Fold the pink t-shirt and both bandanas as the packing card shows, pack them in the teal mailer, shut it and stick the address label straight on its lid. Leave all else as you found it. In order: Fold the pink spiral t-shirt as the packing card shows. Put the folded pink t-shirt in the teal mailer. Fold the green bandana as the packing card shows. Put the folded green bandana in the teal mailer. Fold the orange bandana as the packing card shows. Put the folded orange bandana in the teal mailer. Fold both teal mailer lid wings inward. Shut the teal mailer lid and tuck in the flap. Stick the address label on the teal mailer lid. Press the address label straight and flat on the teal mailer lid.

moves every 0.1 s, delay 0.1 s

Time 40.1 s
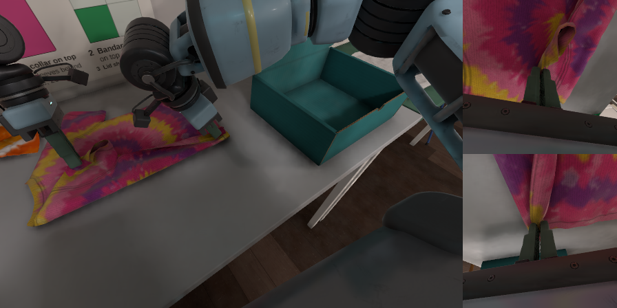C550 R492581333535591524443500582004e548516318 L424582309519594472554466423004e397530249 E475550

R500501500 L502501498
R500501500501500499500 L503501496
R500502500 L504502494
R500501500501500499500 L505502493
R500501500501500498500 L505502493
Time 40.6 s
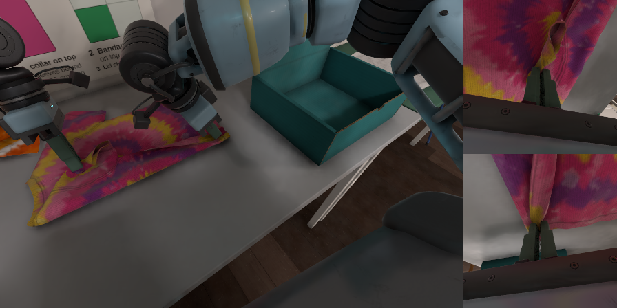C550 R492582334536590525443500582004e547516318 L426583307519594473554466423004e395530248 E475550

R500501500501500498506 L503501495499500499510
R499501501501500498500 L501501498499500499506
R499500502501500498511 L500500501500500500509
R498499503501500498500 L499499503
R498499504501500498509 L498499503500500500517
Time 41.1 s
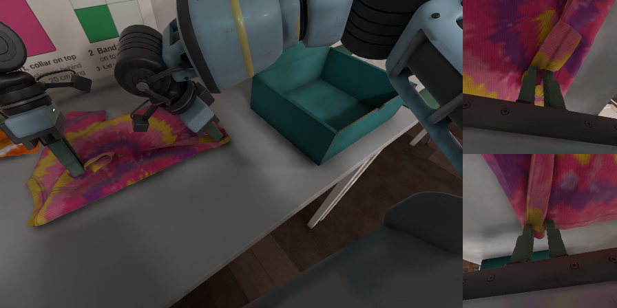C550 R492582334539588527443500582020e544516318 L427583306520594472554466423020e395531247 E475550

R497500505502500498500 L497499503
R496499505502500498504 L497499504500500500504
R496498505502499499500 L496498506501500501500
R495497506503499499503 L496497507502500501503
R495496507503499499500 L495494508502500502500
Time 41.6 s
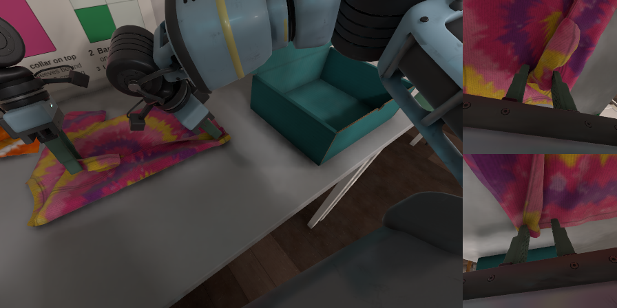C550 R490581337542586531442499582036e541516317 L425582309519594473554467423037e396530249 E475550

R495495506503499499503 L493493509503500502503
R495493505503498499500 L494492509504500503500
R495492503503498500500 L495491507505500503500e501489500
R497491501502499501500 L497489504505500503500
R498490499501499502500 L498488502505500503500
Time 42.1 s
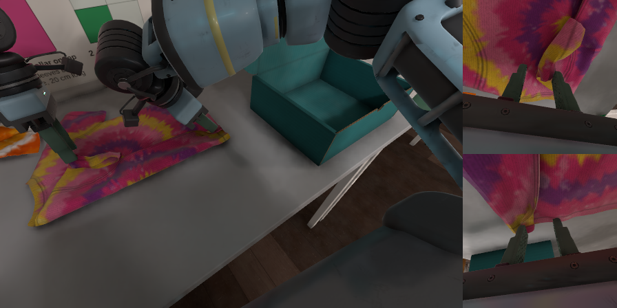C550 R487578339541584536440495580039e539515315 L422578313514597480556476421040e397527249 E475550

R497487496501498503500 L498486502506500504500
R496484495501498504497 L497483502507500505497
R497482495500499504500 L497482501507500505500
R497482495500499504500 L497481501507500505500
R497483495500499503500 L497482501506500505500
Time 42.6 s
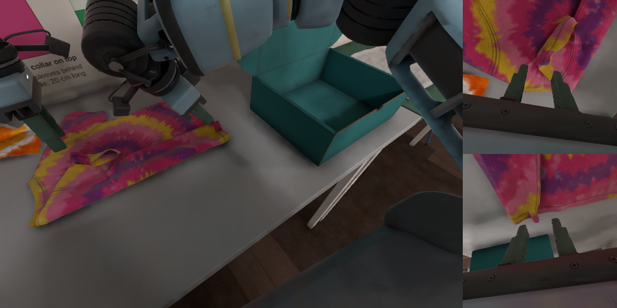C550 R485569337534586538438490578036e542510315 L421569314506600492557490418037e394521245 E475550

R497484495500499503500 L498483501506500504500
R498487496500499503500 L498487501505500503500
R499491497 L498490501503500502500
R499495499500500501500 L499495500502500501500
hold
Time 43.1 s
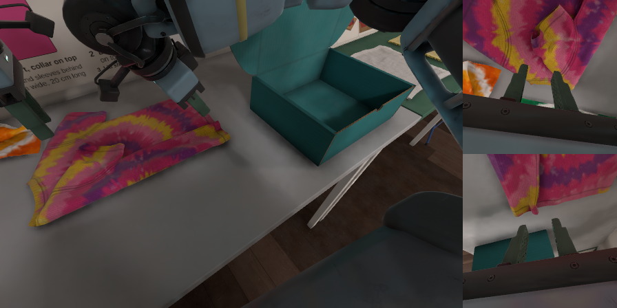C550 R484563335530587538438488577036e544507314 L420562314500600500557500418037e393518242 E475550

L500500500
hold
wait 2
B501501499
B502506495
B505512489
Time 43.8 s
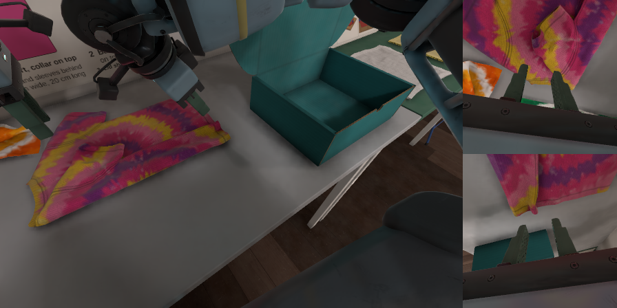C551 R484563335530587538438487577036e543507314 L419562314500600500557500418037e392518242 E475550

B508519483
B511524479
B513528475
B514531472
B515534470
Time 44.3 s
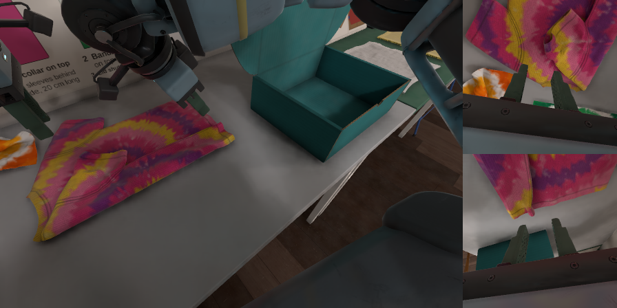C550 R484563335530587538438488577036e544507314 L420562314500600500557500418037e393518242 E475550

B516535469
B516534469
B515532470
B513530473
B511526476
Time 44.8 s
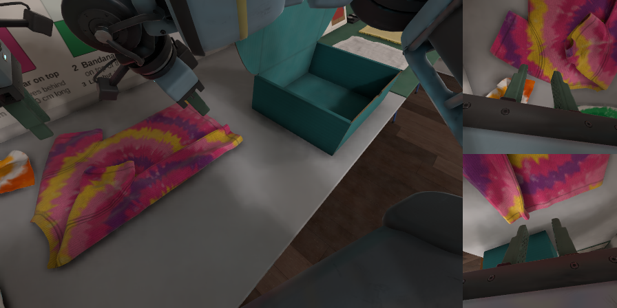C551 R484563335530587538438488577036e544507314 L420562314500600500557500418037e393517242 E475550

B509522480
B507516485
B505510491
hold
hold
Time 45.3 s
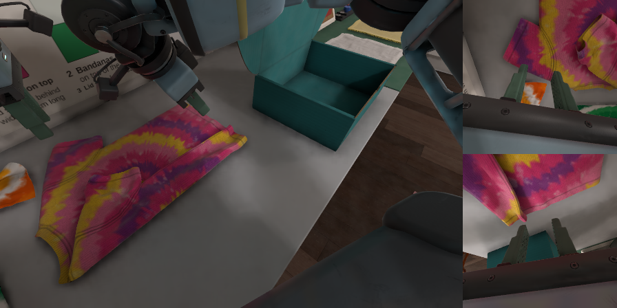C550 R484563335530587538438488577036e544507314 L420563314500600500557500418037e393517242 E475550

hold
hold
hold
E503499
E521493
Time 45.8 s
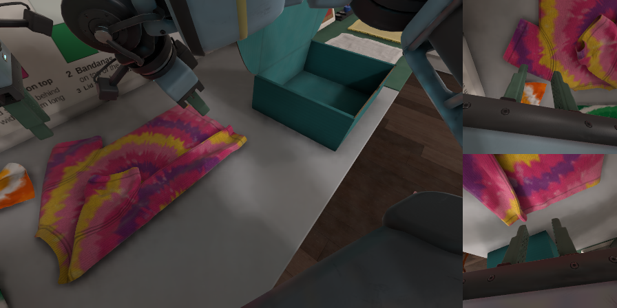C550 R485563335530587538438488577036e544507314 L420562314500600500557500418037e393518242 E475550

E550483
E578475
E589471
E577475
hold
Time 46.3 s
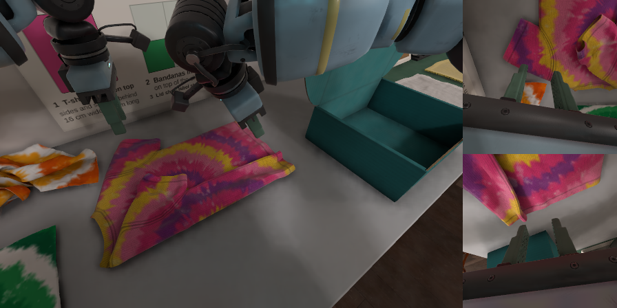C544 R522566333542587525469488594036e570509292 L454565336500600500525500403037e404520277 E495543

hold
hold
hold
hold
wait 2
R499502506500499500500 L498503503500498500500
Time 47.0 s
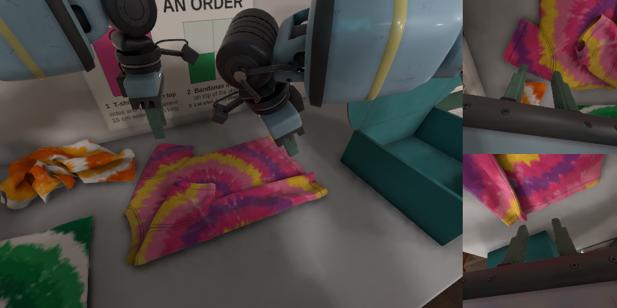C542 R530566331543587522476488596036e575510286 L463566339501600500518500402037e408521284 E500542

R498504513500498500497 L495507507500497500500
R497506519499497500500 L493511510500495500500
R496506523499496500500 L492513512500494500500
R496508526499496500500 L492514512500494501500
R496509527499496500500 L492514512500494501497
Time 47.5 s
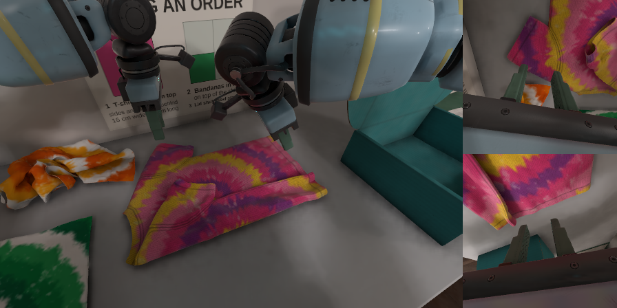C542 R529569339542588523471489595033e570514289 L460570343500600500526500403037e409524286 E500542

R496509527500496500500 L493514511500494500500
R496510526500495500500 L494514510500494500500
R497510523499496500500 L496514508500495500500
R498511520498496500500 L497514506500496500500
R498512517498497500500 L497513506500496500500
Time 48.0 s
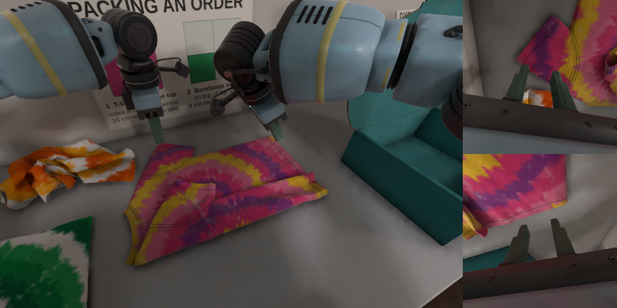C542 R527574353541588524465491593033e562521291 L457578348500600500535500406034e410528287 E500542

R498513515497497500500 L498513505500496500500
R499515514495497500500 L498514504500497500500
R500517512495497500500 L498514504500498500500e501502500
R499517509496497501500 L499512503501498500500e501501501
R499515506497498501500 L500511502
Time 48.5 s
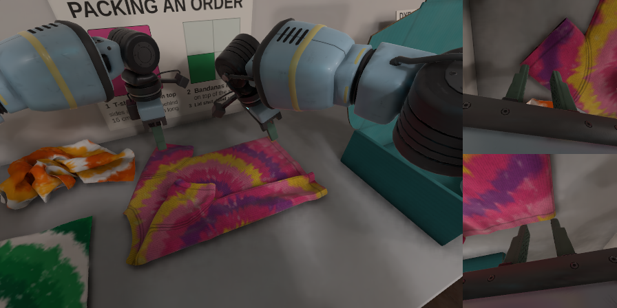C542 R526582361539590519459498591033e555529292 L455586351500600500541500409034e411531288 E500542

R500513503 L499511500500499500500
R500511500 L499510500
R500509500 L500508500
R500507500 L501507500
R500504500500500500497
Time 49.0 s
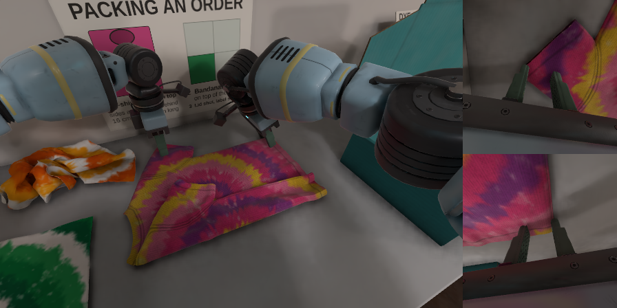C542 R526588362538591518458500591033e553533293 L455591351500600500542500409034e411534288 E500542

L500503500
L500503500
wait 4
R500504500500500500497 L500503500499500500497
R500504500500500500508
L501503499
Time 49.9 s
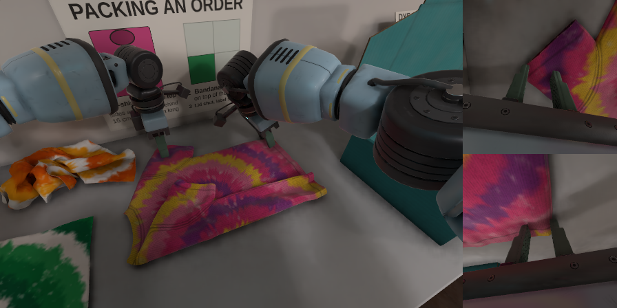C542 R526588362539590518458500591028e553533293 L455591351500600500542500409031e411534288 E500542

hold
R500504500500500500497 L500503499500500500497
R500504499 L500503499
R501504499500500500497 L500503499500500500496
R501504499 L501503499
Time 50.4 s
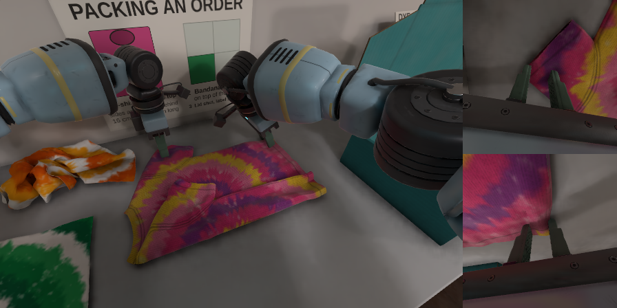C542 R526588362539590518458500591023e554532293 L456591351500600500542500409024e410534288 E500542

R501504499499500501497 L501503498499500500497
R501504498 L501503498
R501503498500500500497 L501503498500500500496
R501503498 L501503497
R501503498500500500497 L501503498499500500497
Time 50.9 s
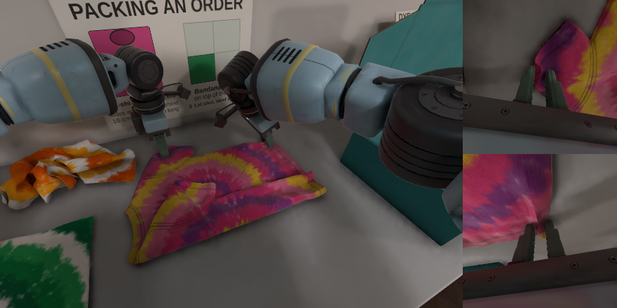C542 R527588361539590518458500591017e555532293 L456591350500600501542500409017e409534288 E500542

R502503498 L500503498
R502503498499500500495 L501503498500500500494
R501503498 L501503497
R501503498500500500495 L501503497499500501495
R502503497
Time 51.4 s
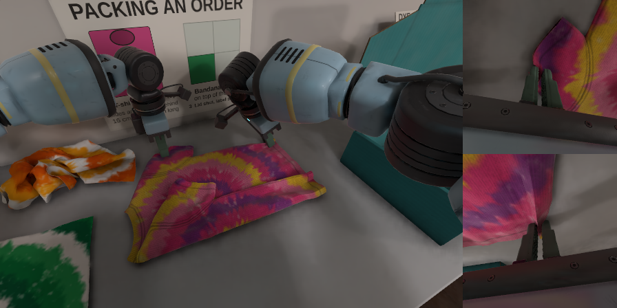C542 R527588360539590518458500591004e557531293 L457591349500600501542500409003e409534288 E500542

L501503499
L500503499500500500500
hold
hold
hold
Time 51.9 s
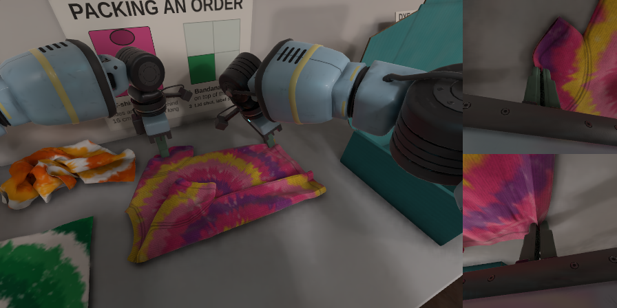C542 R528588359539590518458500591003e558531293 L457591348500600500542501409003e409534288 E500542

R501501499 L500499499500500500500
R501499499 L500495498501500500500
R502495498501500500500 L501489497502500501500
R502492497 L502485497502500501500
R502491497501500500500 L502483496503500501500
R501492497501499500500 L502484495503500501500
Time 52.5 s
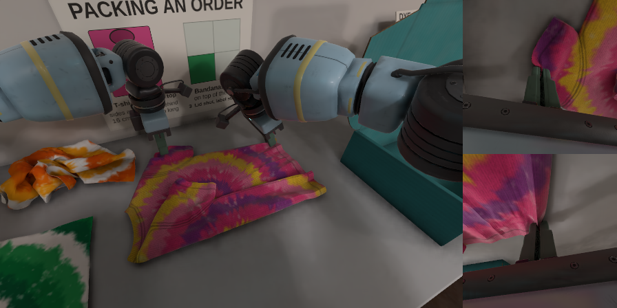C542 R528586358539590519458499591003e560529293 L457586347499600503542503409003e407530286 E500542

R501492497502499500500 L502485495503500502500
R502493497 L503486494503500502500
R502494496501500500500 L504487492503500502500e496488495
R502495496502499500500 L504487490504500502500e496486495
R503495495503499500500 L506488487504500502500
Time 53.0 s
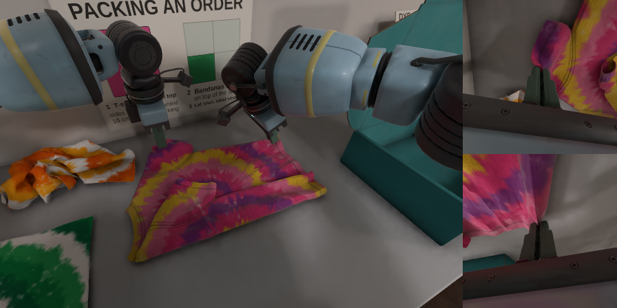C542 R529582356538590522457496590003e564525292 L459578343495599510541511410003e405524284 E500542

R503496494502499500500 L507488485504500502500
R503495494502499500500 L508488483505500502500
R502496493502499500500 L508491482505500502500
R503497493502499500500 L509493482504500502500
R503499494502499500500 L508495483504500502500
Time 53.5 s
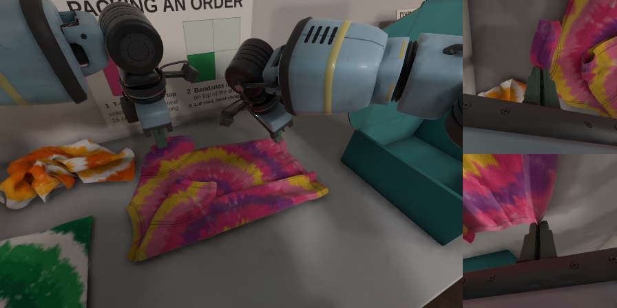C542 R530579353538588527455492589003e570522291 L463572334492598519541521411003e403519282 E500542

R503500494503499500500e508494498 L508498484505500502500
R503500494503499500500e508492497 L507501484505500502500
R503501493502499500500 L507504484505500503500
R503502493501499500500 L507505484505500503500
R503502494502499501500 L507506485505500503500
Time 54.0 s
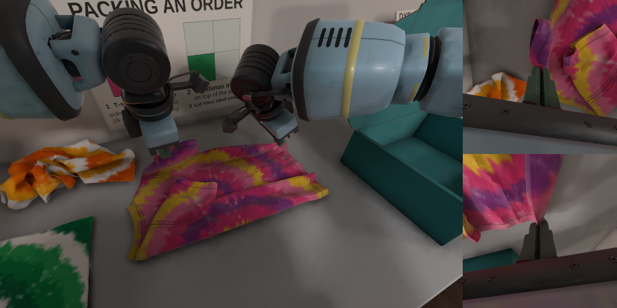C542 R532580349538587532453489588003e574519290 L467572325487595528540531414003e403517281 E500542

R502502495502498501500 L507506486505500502500
R502502497502499500500 L507507486505500502500
R501503498502499500500 L506508488505500502500e506496501
R500504499502499500500 L505510490505500502500
R500505500502499500500 L504511490505500502500
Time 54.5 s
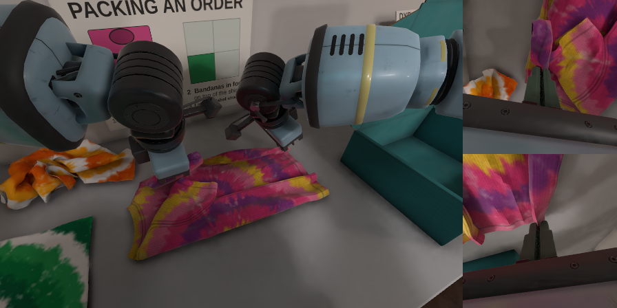C542 R533581347536586536451485586003e578519289 L471576318483591537538541417003e405516281 E500542

R500505501502499500500 L504513491505500503500
R500506501502499500500 L504515492504500503500
R500506501 L503513493504500502500
R500505501 L502510495503500501500
R499503500 L501505497
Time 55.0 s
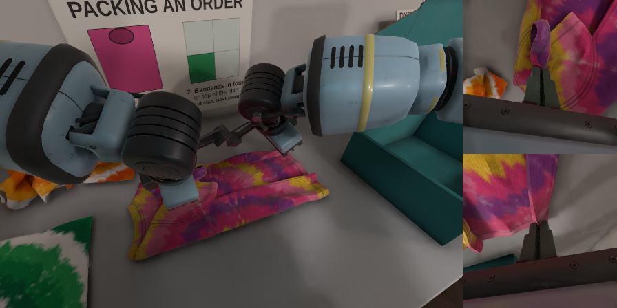C542 R533584348536585539450482585003e578520290 L472583314479587545536549421003e409517284 E500542

hold
L500500500
hold
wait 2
R501499498 L501500498
R503497495 L503499495
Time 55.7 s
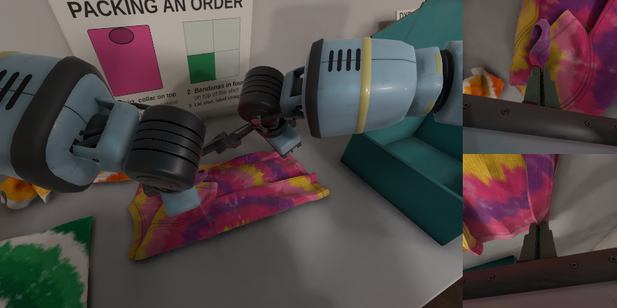C542 R533584347536585539450482585003e578520290 L473583313479587545536550421003e409518284 E500542

R504496493501500500500 L504498492
R504496492 L504498490
R503496493 L504498491
R502498495 L503499493
R501501498 L502501495
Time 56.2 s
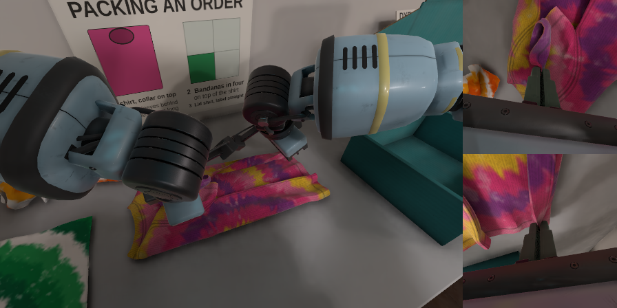C542 R535582344536585540450482585003e581518289 L475583309479587545536550421003e411517284 E500542

R500505499 L502503497
R500506500 L501504498
R500506500500499500510 L501503498500500500510
R501503499500500500506 L501502498500500500507e503498500
R501501498500500500508 L501501497500500500509e503495499
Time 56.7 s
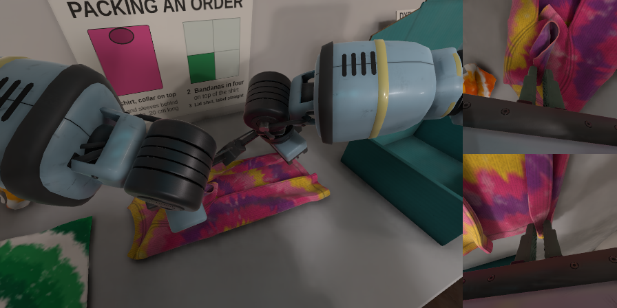C542 R535585343536585539450482585009e581519289 L476584307479587545536550421009e412517285 E500542

R502499497 L501500497e502498500
R502499496500500499513 L502499497500500500521
R502499495 L502499496
R502500494501500499503 L502499495500500500503
R503498494501500499500 L503497494
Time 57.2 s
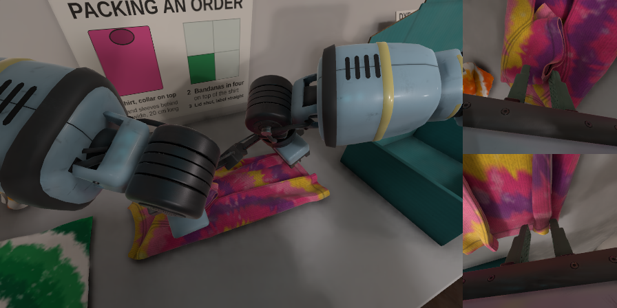C542 R536585341537584540450482584033e583519288 L476584305479587545536550421034e413517285 E500542

R503497493500500498503 L504497492499500500503
R503496492499501498500 L505496490497500499500
R503495491499501498504 L505494489496500498504
R503494491499501498500 L504493491496500498500
R503492492499501498500 L503493493495500498500
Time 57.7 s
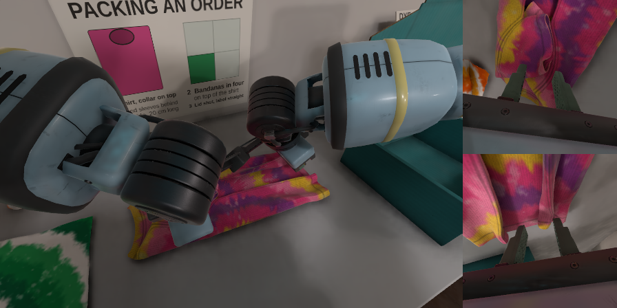C542 R538583337540583539450484585040e583517287 L479581300481589541537545419041e414515285 E500542

R502491492499501498500 L501491496494500497500
R500489492498501499500 L498489498493500496500
R499486492497502500500 L496485499492500496500
R499484492497502500500 L494482500491500496500
R499482492497502500500 L493481500490500495500
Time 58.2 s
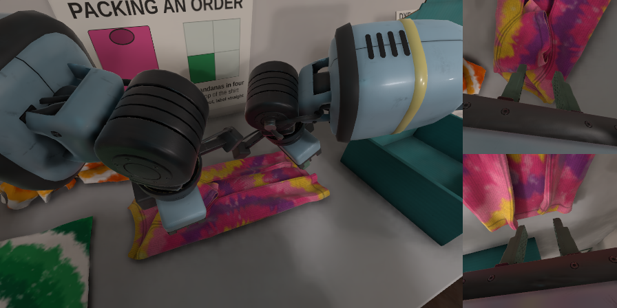C542 R538576332542584535452488587040e584513286 L477574299487595528540531414041e408515282 E500542

R498482492497501501500 L492481499489500495500e483497491
R498482493497501501500 L492481499489500496500
R498484494498502501500e498490496 L493482500491500496500
R498487495498502501500 L494486500493500496500
R499491496 L495490500494500497500
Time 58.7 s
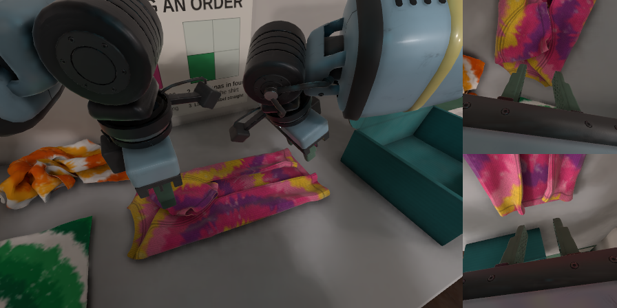C542 R537567328542586530454491589040e584508284 L474564299496599511541512410041e400514278 E500542

R500495498499500500500 L497494500
hold
L500500500
hold
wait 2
R495500496501503502500 L498501503499503500500
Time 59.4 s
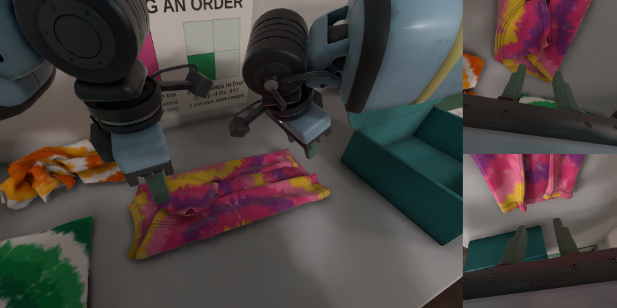C542 R537565328542586529454492589040e584508284 L473563298497600508541509409041e399514278 E500542

R491500493502505504500 L495501505499506500500
R487499490502507506500 L492501507498509499500
R486499488503508508500 L490501508498511499500
R484499487504509509500 L489501510498512499500
R482499486504510509500 L488500511498513499500
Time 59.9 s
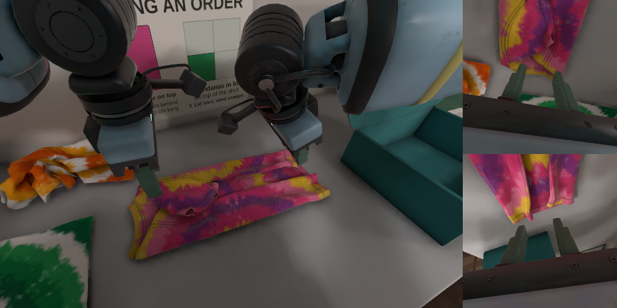C542 R530565322535589529468483593040e583507284 L469563302499600505526505403041e396518277 E500542

R480499484504511510500 L487501512497515498500
R479499483504512511500 L486501512497516498500
R478499483504513511500e494495499 L487501512497516499500
R478498484504513511500 L487502512497516499500
R477498484505512511500 L488502511497516498500
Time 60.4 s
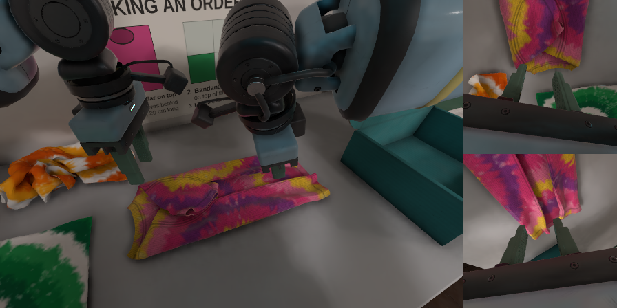C542 R518564314523593529494471596040e580506283 L462564309503600499497499400041e392523276 E500542

R477499484505513511500 L489501510497517498500e497504499
R477499485504513511500e492503503 L490501509497516499500e499502500
R478499486503513510497e492508506 L491501508497516499497e500503501
R479500488503512509500e490506505 L494502507498515498500
R479500489503512509500 L496502505498514498500
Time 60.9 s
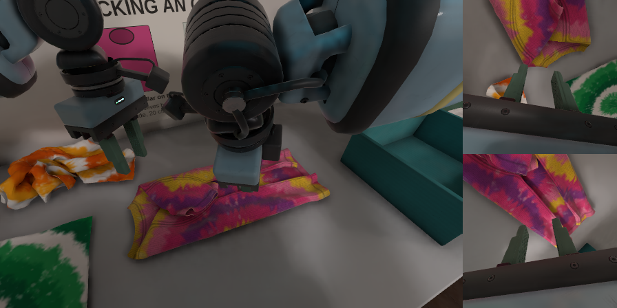C542 R506564306513594532523465591037e575507285 L457565314505600492467494406038e391525276 E500542

R479500490502512509500 L497503503498513499500
R479501491502513509500 L498503503499514499500
R478503491501514509500 L499504503500514498500
R477504490500514509500 L499505502499515498500
R476505490500514510500 L499506502499515498500
